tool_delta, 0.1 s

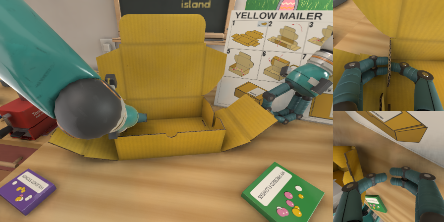R 270 241 354, -51 86 -6, 85 51 10, 5, tips 0 -12 130, 12 10 131, -12 11 131. L -110 247 350, -8 62 78, 99 0 10, 0, tips 0 8 129, 12 -7 130, -12 -7 130. Base. Head 0 32. Camera 268, 0 53 85, 100 0 0

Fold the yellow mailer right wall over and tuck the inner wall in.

R498491519500500501501t500499500i500500500m500500500 L494499503501503500500t500487490i500511492m500511493 B500500500
